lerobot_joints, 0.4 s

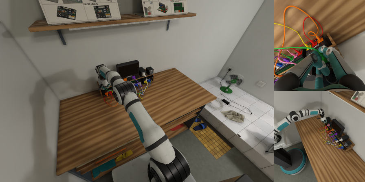R joints -9 64 42 -2 59 6, 855 118 153, 26 2 -96, 96 6 27, 26, tips 0 28 100, 9 -3 148, 12 13 148, -11 13 148, -9 -4 148. Torso joints 683. Base. Camera 20 154 835, 67 -30 -68, -41 -91 0
{"j1.pos": -8.8, "j2.pos": 64.0, "j3.pos": 41.7, "j4.pos": -1.7, "j5.pos": 58.8, "j6.pos": 5.8, "grip.pos": 17, "thumb_x.pos": 0.0, "thumb_y.pos": 28.0, "thumb_z.pos": 99.8, "index_x.pos": 9.3, "index_y.pos": -3.5, "index_z.pos": 147.7, "middle_x.pos": 11.8, "middle_y.pos": 13.5, "middle_z.pos": 148.4, "ring_x.pos": -11.3, "ring_y.pos": 13.3, "ring_z.pos": 147.6, "little_x.pos": -8.6, "little_y.pos": -3.6, "little_z.pos": 147.8, "t1.pos": 683.0, "forward.pos": 0.0, "left.pos": 0.0, "turn_left.pos": 0.0}

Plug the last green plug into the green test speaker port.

{"j1.pos": -8.9, "j2.pos": 65.0, "j3.pos": 39.8, "j4.pos": -1.7, "j5.pos": 59.7, "j6.pos": 5.8, "grip.pos": 7, "thumb_x.pos": 0.0, "thumb_y.pos": 27.8, "thumb_z.pos": 99.5, "index_x.pos": 1.2, "index_y.pos": -0.1, "index_z.pos": 143.1, "middle_x.pos": 3.9, "middle_y.pos": 9.4, "middle_z.pos": 144.8, "ring_x.pos": -3.1, "ring_y.pos": 8.3, "ring_z.pos": 143.3, "little_x.pos": -0.2, "little_y.pos": -0.2, "little_z.pos": 143.0, "t1.pos": 683.0, "forward.pos": 0.0, "left.pos": -0.1, "turn_left.pos": 0.0}
